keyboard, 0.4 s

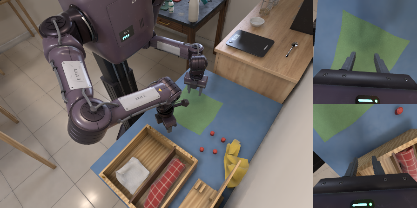R -31 773 433, -1 100 0, 39 0 -92, 36. L 124 816 662, -1 100 0, 92 1 -38, 49. Base. Camera 901, -8 80 59, 99 10 0

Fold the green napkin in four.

R> d39 f16 w52 q15 L> d30 f2 w13 e12 x12
